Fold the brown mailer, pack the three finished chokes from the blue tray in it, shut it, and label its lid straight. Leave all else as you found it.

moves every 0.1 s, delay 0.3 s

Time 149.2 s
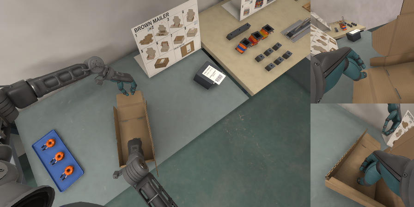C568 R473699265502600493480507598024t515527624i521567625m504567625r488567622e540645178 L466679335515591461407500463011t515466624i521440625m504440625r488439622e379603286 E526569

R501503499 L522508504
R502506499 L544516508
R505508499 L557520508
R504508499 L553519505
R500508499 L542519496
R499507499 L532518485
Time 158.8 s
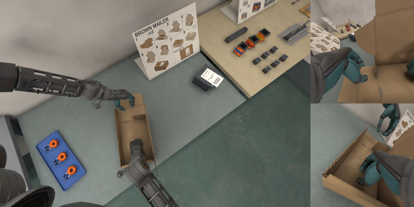C568 R474709265500600495480505598025t515527624i521567625m504567625r488567622e540645178 L460687319521594473417502444030t515476624i521430626m504431625r488430622e377573296 E526569

L471499502506476514500e482505479
L474505503507478514500e490509487
Ri502516502 L478516502506481512500e500513498
L487527500504487508500e511517509
L497535498502494504500e517521514
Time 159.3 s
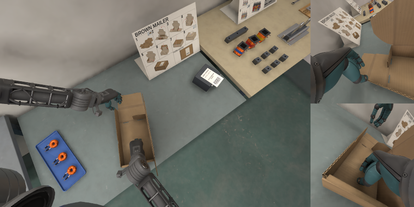C568 R474708265500600495480505598025t515527624i521566626m504567625r488567622e540645178 L444687321504599490449493414030t515476624i521430626m504431625r488430622e367573287 E526569

L504531497
L508517498
L512503501500496500500
L518498502500490500500
Ri501516501 L521499499500485500500
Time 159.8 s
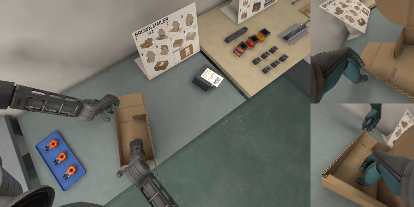C568 R474708265500600495480505598025t515527624i521567626m504567625r488567622e540645178 L443700321497600494461493408030t515476624i521430626m504431625r488430622e374582292 E526569

L520499495500483500500
L518498491500483500500
L516498488500484500500t502500500
Rm500499500 L513499486500484500500e516511508
L510500483500483500500e516511507
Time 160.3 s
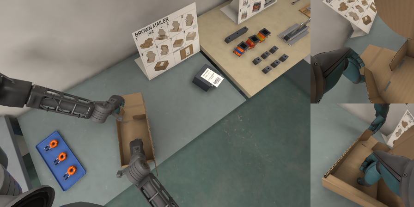C568 R474709265500600495480505598025t515527624i521567625m504567625r488567622e540645178 L452699319499600493484493401030t514476624i521430626m504431625r488430622e381588296 E526569

Rm500499501 L508500481500483500500t503501500
Ri501516503 L505500478499483500500
L501500477502487501500t502501501
L499500476506493501500t500502501
L499500478507503501500
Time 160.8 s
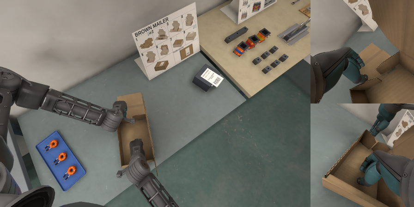C568 R474709265500600495480505598024t515527624i521567625m504566625r488567622e540645178 L457699310501600493517493402029t516475624i521430626m504431625r488430622e388594299 E526569

L499500483506513501500
L498500488505519501500e495496499
L498500490505521501500t499501500
Rm500501500 L498500489505524500500t498501500
L496500486505530499500e477492487
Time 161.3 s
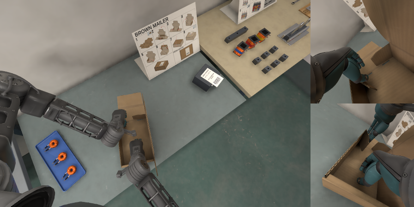C568 R474708265500600495480505598024t515527624i521567625m504566626r488567622e540645178 L457699301500600503505503400030t517476625i521430626m504431625r488430622e389597297 E526569

L495500487505527499500
L496500493503515499500
Lt498502499
hold
L499501502499495500500
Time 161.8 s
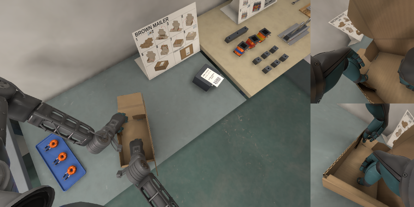C568 R474708265500600495480505598025t515527624i521567625m504567625r488567622e540645178 L457698297504599511464512408029t516475625i521430626m504431625r488430622e381594294 E526569

L500501505497486501500t498503500
L501501508496479501500
L502500510496477501500
L502500515494475500500
L502501523490471499500t500501501e513501509
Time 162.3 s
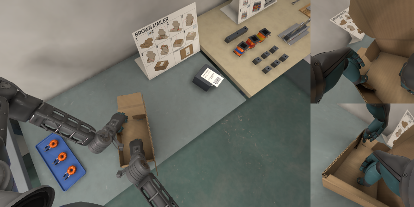C568 R474708265500600495480505598025t515527624i521567626m504567625r488567622e540645178 L457699298502600508480508402031t514477624i521430626m504431625r488430622e383596294 E526569

Ri502515502 L500501531490480500500t500500501
L498500535493501500500
L496500527496512500500t501498500
L497499513
hold
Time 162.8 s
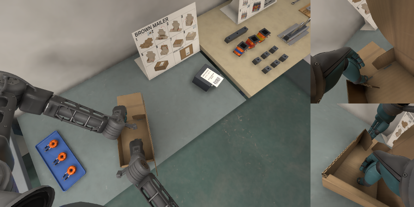C568 R474708265500600495480505598025t515527624i521567626m504567625r488567622e540645178 L457699311501600494512494401031t514477625i521430626m504431625r488430622e387595297 E526569

hold
Ri501515502m500499500
R501500496t500497500i501518501m500502499r500503500 L497499506
R501479496i501519501m500503499 L495495519
R500458499i500514500m500503500 L494492532495500500500
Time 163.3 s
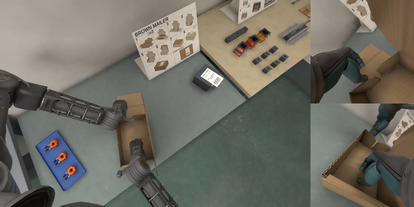C568 R474708265500600495480505598025t515527624i521568626m504567625r488567622e540645178 L457699314500600493505493400030t515476625i521430626m504431625r488430622e386593297 E526569

R499447501i499492499 L496492542486500500500
R501452494499498500500i499486499m500500501 L498494547479499500500e508483512
R503461483499495500500i499486499 L500495548476499499500e516485516
R506476471499491499500 L500497547476499498500e523492517
R508492462499489499500 L499501548477499498500
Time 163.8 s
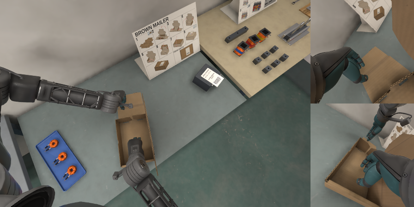C568 R474687262501600493478507597033t515524624i521574626m504570625r488570622e542645176 L455696332500596471506472404030t515476625i521430626m504431625r488430622e386587300 E526569

R507511466498490499500 L498507546482499498500
R504528481e512497487 L497516540489500499500
R500537494500498500500e504499494 L493524535495500500500
R499540499e501500498 L492527534
R501532500 L494522525
